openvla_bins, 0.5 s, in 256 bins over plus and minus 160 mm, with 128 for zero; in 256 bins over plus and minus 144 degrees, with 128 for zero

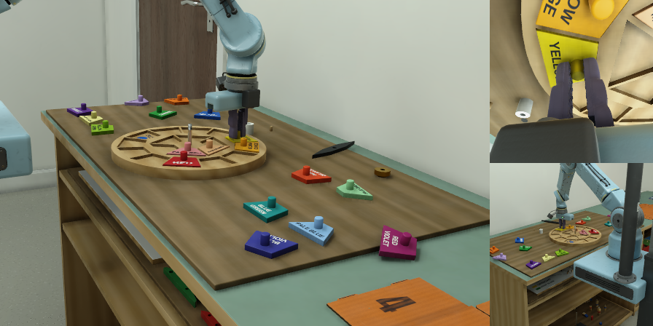R -11 -67 1235, -4 95 31, -77 17 -61, 11. Base. Camera 1126, 4 -95 -31

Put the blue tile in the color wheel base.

128 128 128 128 128 128 87 128 128 128
